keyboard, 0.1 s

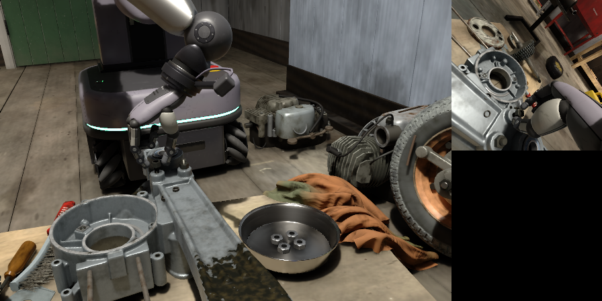R -117 248 556, 0 100 0, -96 0 -29, 8, tips 13 24 104, 13 54 105, 6 37 62, -8 33 55. Camera 465, -1 39 92, 100 4 0

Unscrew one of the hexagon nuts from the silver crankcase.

> e3 x4 thumb 0 4 0 index 0 -3 0
